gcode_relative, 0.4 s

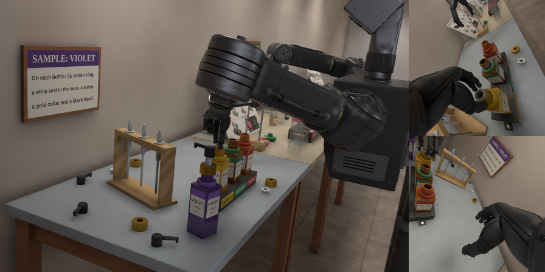R 461 -257 1031, 0 0 -100, 75 66 0, 63, tips 12 2 105, 17 77 105, 3 77 106, -10 78 102, -23 75 92. L 398 97 971, -1 1 -100, -51 86 1, 31, tips 13 -18 105, 20 -61 105, 5 -61 105, -8 -34 55, -18 -33 50. Base. Camera -18 1077 1249, 41 -88 -24, -89 -44 9

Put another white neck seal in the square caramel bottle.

T1 G91 G1 X0.0 Y0.0 Z0.0 A0.0 B0.0 C0.0 S62.5
T2 G91 G1 X-9.1 Y-15.6 Z30.9 A0.0 B0.0 C-0.2 S38.7
T2 M100 (thumb) -0.1 5.0 0.0
T2 M100 (index) -0.9 -3.7 0.0
T2 M100 (middle) 0.0 -3.9 0.1
